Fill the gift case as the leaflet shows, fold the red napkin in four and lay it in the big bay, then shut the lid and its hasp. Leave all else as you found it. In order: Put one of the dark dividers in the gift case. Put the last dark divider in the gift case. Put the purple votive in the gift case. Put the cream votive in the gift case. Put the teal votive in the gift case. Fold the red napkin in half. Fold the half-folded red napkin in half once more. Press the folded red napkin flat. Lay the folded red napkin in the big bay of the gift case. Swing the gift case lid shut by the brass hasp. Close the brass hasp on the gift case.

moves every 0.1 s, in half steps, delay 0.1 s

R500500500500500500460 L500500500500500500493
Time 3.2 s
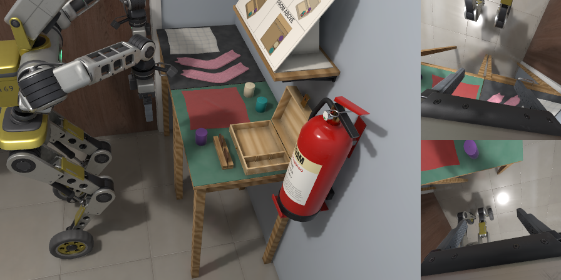C547 R460697462500600500524500403110e411639409 L442706554500600500476500597110e403663614

R500500500500500500460 L498504507499492501500
R500500500500500500460 L495510518497478500490
R500500500500500500470 L493516531494464500500
L492520538493454501491
L493522539493450501500
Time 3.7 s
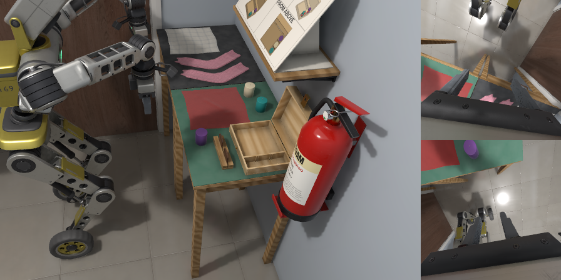C547 R460697462500600500524500403040e411639409 L441710560500600496453504588084e398665619

L493522539493448501490
L492520541493448501500
L492520541493448501491
L493520539491450503500e458510528
L495520538491450503490
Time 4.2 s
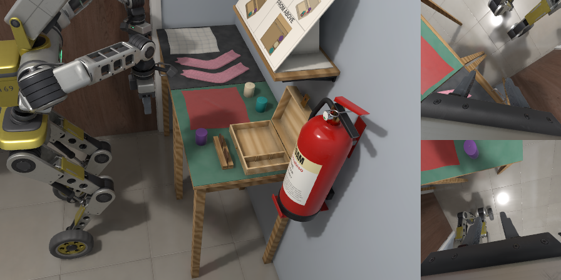C547 R460697462500600500524500403040e411639409 L439715571502599489416508554065e387670628

L495520538493448501500
L493522539493448501490
L493522542493450501500
L493522542493450501495
L493518537494456500500
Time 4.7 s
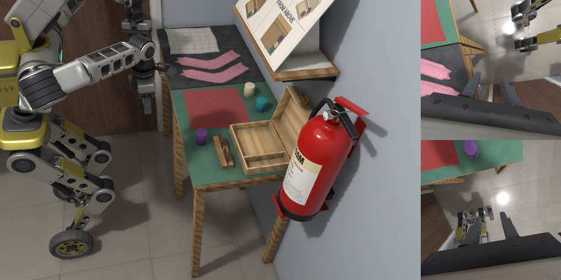C547 R460697462500600500524500403040e411639409 L437721582508598484401509507040e375674634

L495514530496466501500
L497510517496478501500
hold
hold
hold
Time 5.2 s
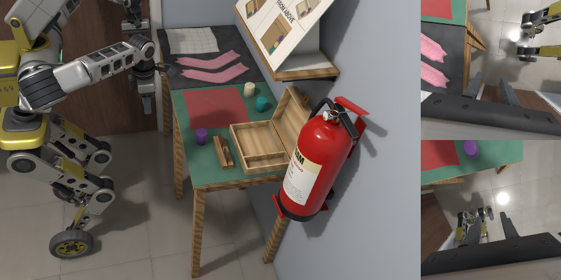C547 R460697462500600500524500403040e411639409 L436724586510598483401509489040e371676636

hold
R502498496500504500500 L501500501
R502498487501508499500
R504496477503514497500 L500500500
R505496468503520497500
R507496461502524496500e477506481
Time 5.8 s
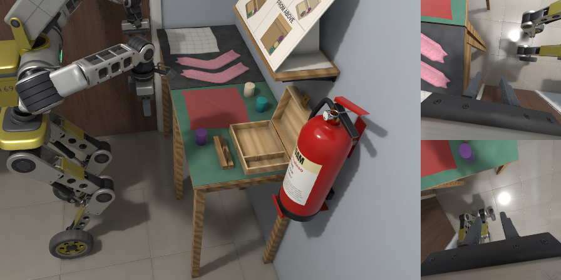C547 R461696458502600502514502401040e409640406 L436723587510598483401509490040e371676636

R504496455503528497500e471508478
R502496449506534497500e468514472
R502500443507538496500e467522468
R500504442509540497500e467528465
R498510442510542499500e467534465
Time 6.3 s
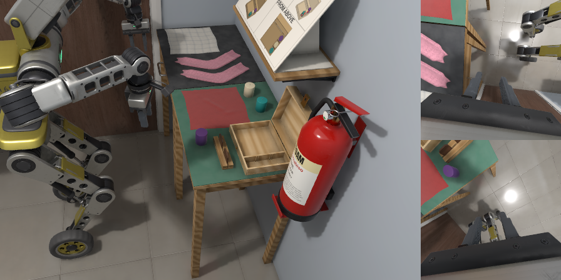C547 R461696442506600508477509403040e400646398 L436723587510598483401509490040e371676636

R496516443511544500500
R495522447514544503500
R496528455515544505500
R496534463515544508500
R497540473517542509500e488558476
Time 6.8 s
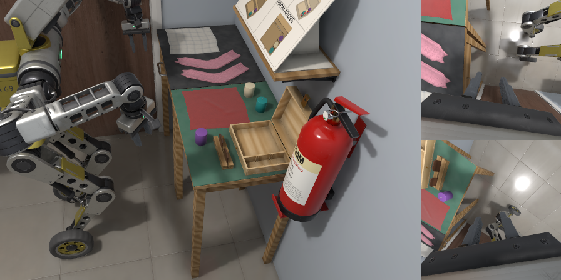C547 R460703429507598519439520423040e392659389 L436723587510598483401509490040e371676636

R499546484517538512500e498568477
R502550496515536513500e506568483
R504550507514534515500e514566489
R506548519512530516500e521564494
R512548527509526516500e534560498
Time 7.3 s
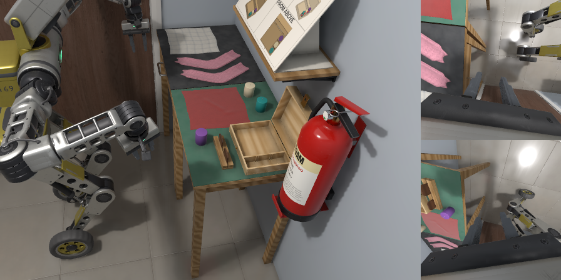C547 R461717431502595531415518450040e395678384 L436723587510598483401509490040e371676636

R514546536505524517500
R516540543502522517500
R515534549498520516500e550538519 Le499500499
R518528552495516513500e552526520
R520520553493514510500e556516524
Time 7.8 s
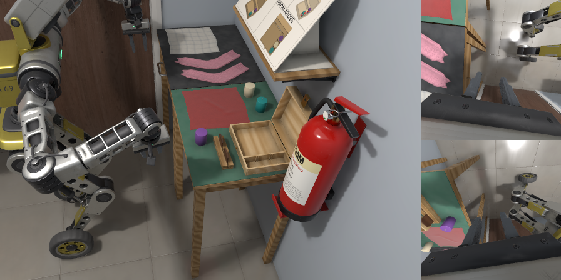C547 R466727444494595531406505467040e408690388 L436723587510598483401509490040e371676636

R518516552488512508500e556508527
R517508547486512505500e550502527
R516506543484510504500e550494530
R516502537484510501500e543490528
R516498532484510498500e539484527
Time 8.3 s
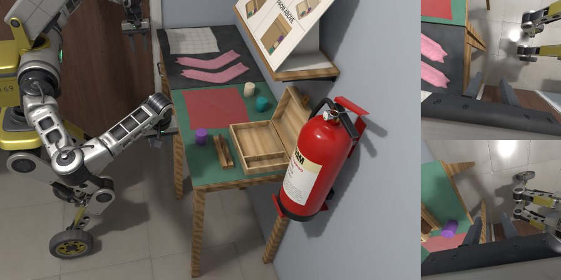C547 R470728455493598519403498476040e422690397 L436723587510598483401509490040e371676636

R515496527483508497500e535482525
R513494523483508497500e532482525
R512492519485508495500e525478521 Le501496499
R511492514487508495500e519482518
R510494510490506495500e514484515
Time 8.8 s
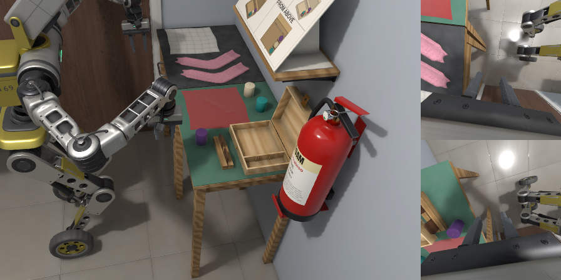C547 R474727461498600504401498485040e430684403 L436723587510598483401509490040e371676636

R507496507493504496500e510486510
R504496504494502497500e505492506
R501496501496502498500
hold
hold
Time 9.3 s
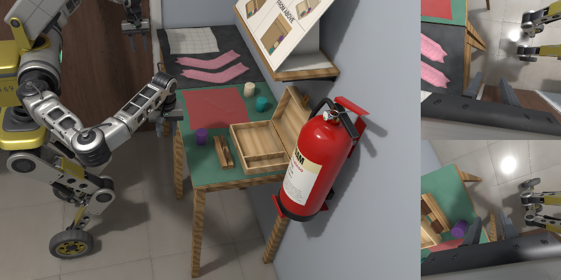C547 R475726462500600500401500487040e432682405 L436723587510598483401509490040e371676636

hold
B500500497
B500500487
B500500472
B500500458
R500502497 L501500499 B500500447
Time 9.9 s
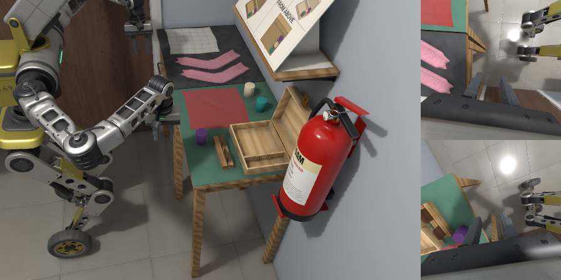C547 R470726450500600500400500497040e424682399 L444723578509598482400509499040e381676634

L501500499 B500500438
B500500432
B500500429
B500500429
B500500432
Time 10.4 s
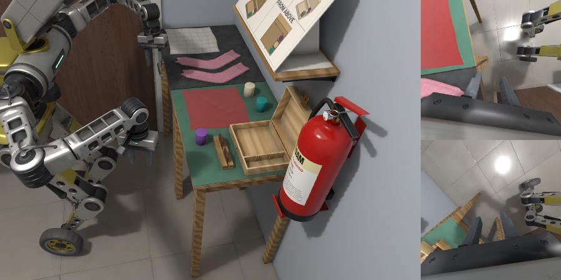C547 R451726421500600500403500523040e393682384 L459724552503598481404508526040e412676622

B500500438
B500500447
B500500458
B500500471
B500500485
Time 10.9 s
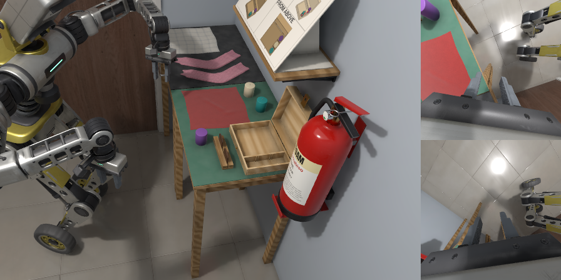C547 R435726406500600500408500539040e370682379 L465723533500598480409508541040e433676609

R501498501 L500500503 B504500496
B515500501
B529500501
R504504499 B542500500
B552500500
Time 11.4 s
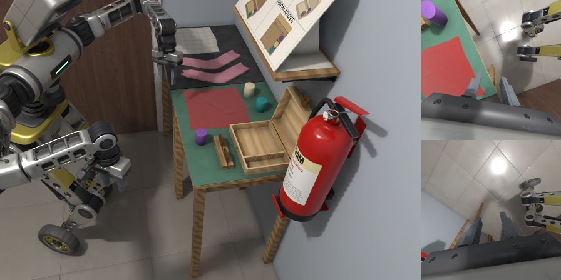C547 R446726403500600500408500539040e380682376 L475723530501598480409509541040e444676606

B558500500
B559500500
B557500500
B551500500
B541500500
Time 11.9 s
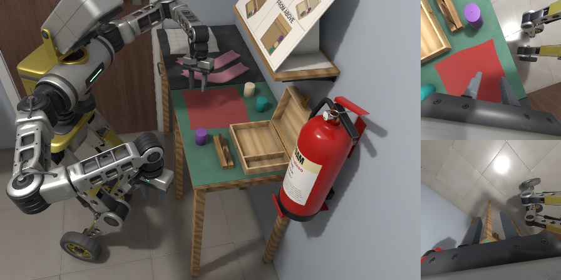C547 R479726394500600500408500539040e410682367 L508724521500598480409508541040e474676597

B528500500
B514500501
B503500504
B498500513
B499500527
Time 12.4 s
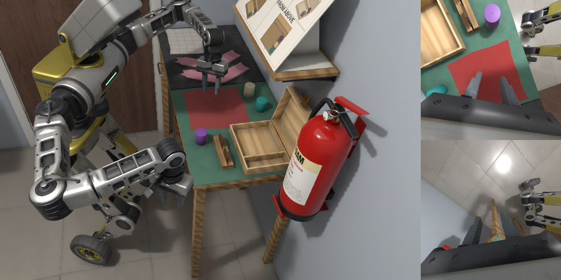C547 R486726394500600500407500536040e420682365 L512723523501598480408509539040e480676596

R503500503 B500500540
L500500503 B501500551
B501500560
B501500567
R501500501 B500500571
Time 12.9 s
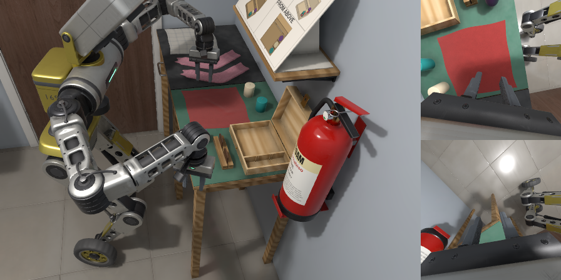C547 R506726416500600500401500515040e446682372 L503723547505598481402509517040e457676610

B500500574
B500500573
B500500570
B500500565
B500500557
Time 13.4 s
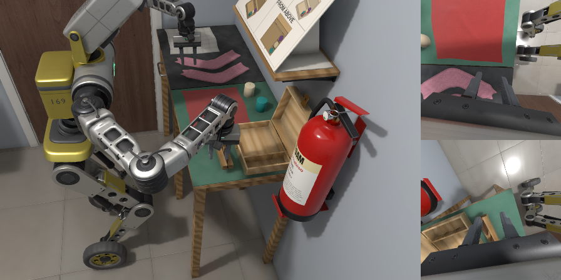C547 R523726447500600500401500488040e477682389 L485723572510598483401509491040e423676621

B500500547
R500500497 B500500535
B500500523
R500500497 L501500499 B500500510
R500500497
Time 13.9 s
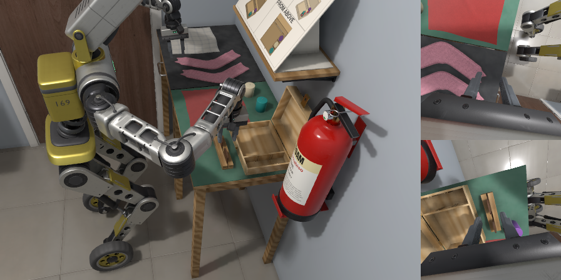C547 R527726458500600500402500479040e489682398 L477723579512598484402509481040e408676623

L501500499
hold
hold
R501514499500500500495
R503532497500500500489
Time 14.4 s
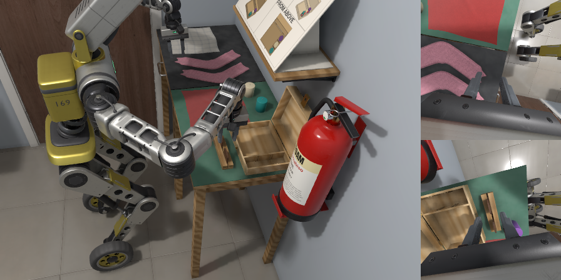C547 R527728458500600500402500479029e488683398 L478723579512598484402509481040e408676623

R504544499
R504548499500498500496
R504550499
R501548499
R501542499
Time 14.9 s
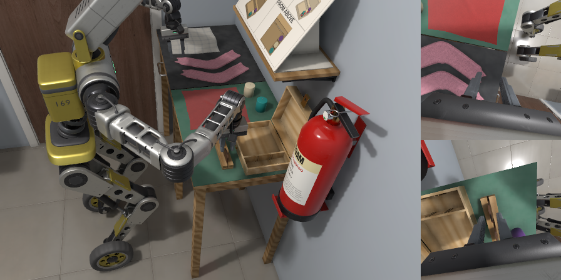C547 R528741457500600500402500478025e488687397 L478723579512598484402509481040e408676623

R500532500
R500516500
hold
R500500500
R500500500500500500475
